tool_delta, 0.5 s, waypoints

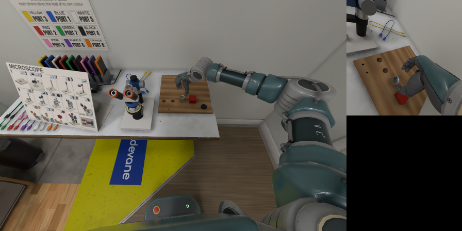R 51 515 538, -1 100 0, -49 0 87, 49, tips 14 15 124, 24 79 126, 7 78 125, -10 40 66, -21 39 60. Base. Head -6 55. Camera 619, 0 82 58, 100 0 0

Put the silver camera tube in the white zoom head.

R498500511500500500499t501502501i500498500m499499500r500500499l500500500 B500500500
